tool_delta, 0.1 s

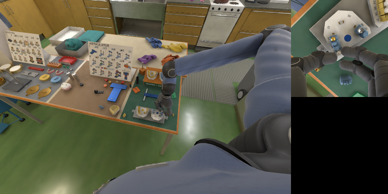R 124 744 447, -1 100 -1, -58 0 81, 5, tips 0 -16 158, 15 12 161, -15 10 160. Base. Head -20 52. Camera 784, 0 79 61, 100 0 0

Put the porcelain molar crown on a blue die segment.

R500500500500500500508t500497500i500505500m500506500 B500500500
